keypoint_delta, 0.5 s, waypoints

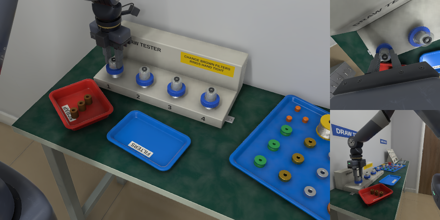R -150 638 832, 0 100 1, 83 1 -55, 30. Base. Camera 722, 0 71 70, 100 0 0

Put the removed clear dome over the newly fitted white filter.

R500500500475500518527500483 B500500500
